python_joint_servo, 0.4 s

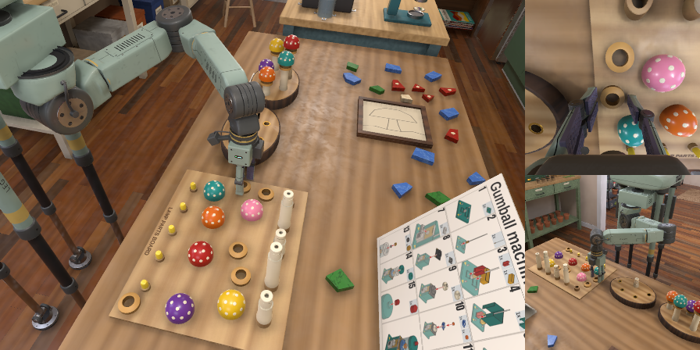R joints -65 100 87 120 80 87 129, 643 29 36, -1 0 -100, -6 -100 0, 49. Torso joints 590. Base. Camera 759 -581 689, -7 70 -71, 99 15 5
arm.servo_j([-1.127, 1.750, 1.527, 2.089, 1.388, 1.521, 2.243])
arm.gripper.move(0.049)
torso.move(0.590)
base.move(0.000, 0.000, 0.000)

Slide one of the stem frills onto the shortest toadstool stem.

arm.servo_j([-1.127, 1.742, 1.541, 2.093, 1.403, 1.511, 2.240])
